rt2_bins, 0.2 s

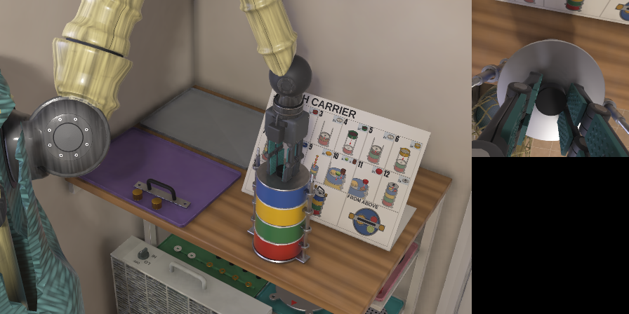R 249 -659 1101, 1 -1 -100, -79 -61 -1, 30. Base. Camera -882 -268 1985, 79 -20 -59, -23 -97 2

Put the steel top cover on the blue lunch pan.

0 128 128 128 128 128 128 159 128 128 128
